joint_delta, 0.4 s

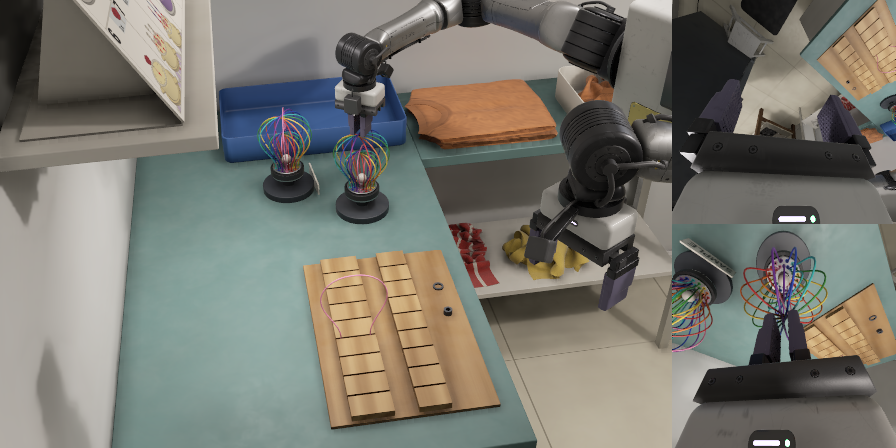R joints 118 104 -124 108 -98 86 -22, 314 -602 1038, 0 0 -100, -47 88 0, 13. L joints 117 28 -104 67 112 -99 38, 620 213 1327, 0 0 -100, 0 -100 0, 94. Torso joints 428. Base. Camera 1278 666 1976, -46 -65 -60, -80 59 -3

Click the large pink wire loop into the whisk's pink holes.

R496479515513513510479520 L500500500499500500500500
